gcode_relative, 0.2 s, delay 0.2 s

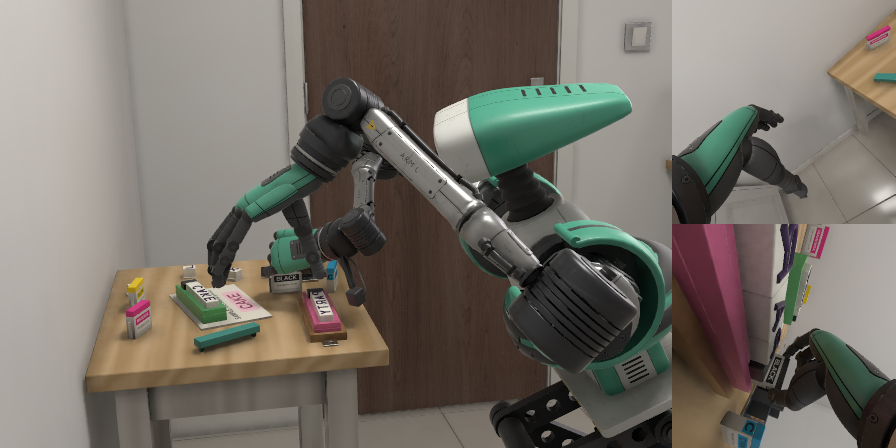R 537 -223 46, 14 -87 -47, 99 15 0, 33, tips 15 14 124, 15 80 126, 6 45 63, -11 43 56, -22 41 51. L 547 282 200, 0 1 -100, -100 1 0, 96, tips 15 12 123, 21 -106 124, 4 -106 125, -13 -107 122, -28 -104 102. Camera 508 1273 501, -4 -97 -24, -100 5 -3

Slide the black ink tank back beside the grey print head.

T1 G91 G1 X0.1 Y-0.1 Z-0.7 A0.0 B0.0 C0.0 S18.1
